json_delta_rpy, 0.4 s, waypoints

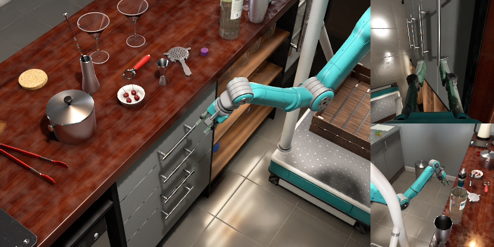R 902 -375 874, 19 -46 -87, 1 -88 47, 28. Camera 1880 253 2187, -54 -39 -75, -59 81 0

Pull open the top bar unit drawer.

{"arm": {"position": {"x": 64.4, "y": -43.9, "z": -45.8}, "rotation": {"roll": -0.1, "pitch": -0.3, "yaw": -0.6}}}
